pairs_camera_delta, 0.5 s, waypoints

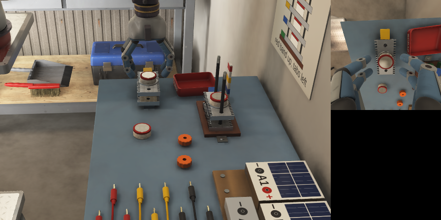R -44 -105 1138, 0 84 54, 100 -3 5, 65, tips 18 -40 146, 18 40 146, -18 40 146, -18 -41 146. Camera 1455, 1 -84 -54

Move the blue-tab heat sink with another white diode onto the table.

position x=+56 y=-52 z=-75 rotation rx=+0.1 ry=-0.4 rz=+0.1 grip=+2 thumb thumb_x=+0 thumb_y=-1 thumb_z=+0 index index_x=+0 index_y=+1 index_z=+0 middle middle_x=+0 middle_y=+1 middle_z=+0 ring ring_x=+0 ring_y=+0 ring_z=+0
